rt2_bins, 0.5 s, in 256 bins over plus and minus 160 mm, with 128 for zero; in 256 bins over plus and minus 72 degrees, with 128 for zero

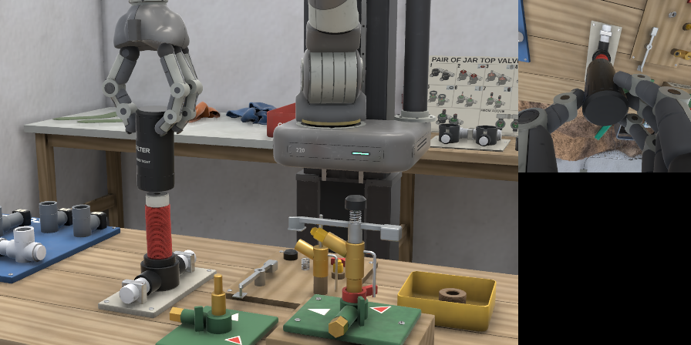R 590 -134 283, 5 5 -100, -9 100 4, 52, tips 0 -39 175, 30 20 177, 0 37 178, -30 23 178. Camera 1680 459 456, -91 -35 -21, -36 93 -1

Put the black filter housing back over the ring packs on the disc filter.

0 128 127 127 133 123 128 192 128 128 128 128 128 128 128 128 128 128 128 128
